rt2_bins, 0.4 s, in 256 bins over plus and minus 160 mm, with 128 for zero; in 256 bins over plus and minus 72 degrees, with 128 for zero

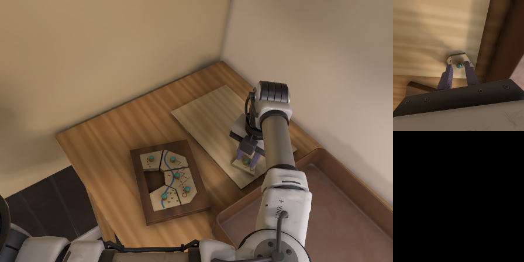R 790 -33 842, 0 0 -100, 21 -98 0, 28. Base. Camera 323 -242 1530, 48 40 -78, 73 -68 10

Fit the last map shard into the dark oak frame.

0 128 128 122 128 128 128 190 128 128 128
